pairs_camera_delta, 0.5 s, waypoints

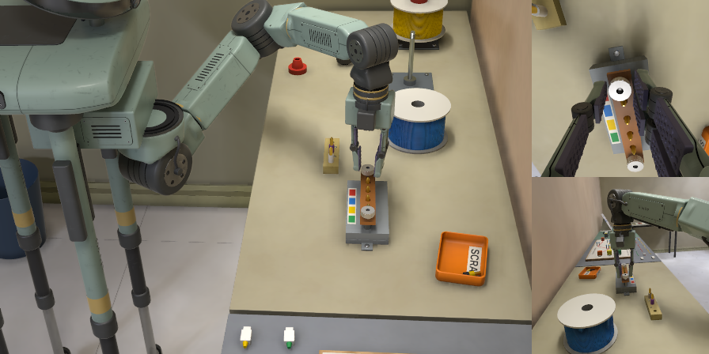R 196 -29 1619, 4 82 57, 96 13 -25, 29. Base. Camera 1719, -4 -82 -58

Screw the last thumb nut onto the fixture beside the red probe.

position x=+0 y=+0 z=+0 rotation rx=-1.5 ry=-28.2 rz=-19.9 | base forward=+0 left=+0 turn_left=+0.0
